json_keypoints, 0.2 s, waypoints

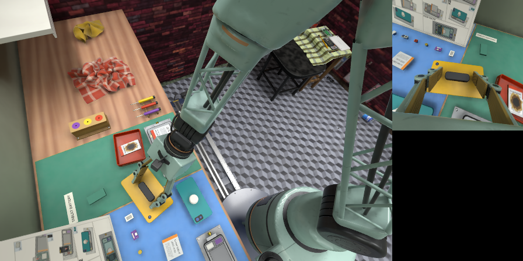R 377 484 37, -15 58 -80, 97 25 0, 100. Camera 221 424 750, 38 -27 -89, -44 -89 8
{"arm": {"points": [395.5, 413.9, 132.7, 319.1, 468.9, 37.0, 435.6, 499.1, 37.0]}}

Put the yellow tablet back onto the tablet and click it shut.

{"arm": {"points": [395.6, 414.1, 132.7, 334.8, 472.9, 36.9, 420.3, 495.0, 36.9]}}
